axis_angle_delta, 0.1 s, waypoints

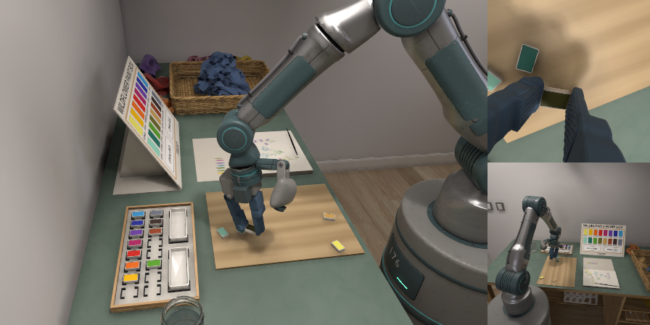R 515 -80 61, -20 14 -97, -81 54 24, 28. Base. Camera 680 553 671, -16 -82 -55, -98 17 4

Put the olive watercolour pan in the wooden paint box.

position: 11.1 0.3 -0.1; rotation: -0.02 -0.04 1.00 15.9; gripper: 2.5
base: 0.0 0.1 0.0
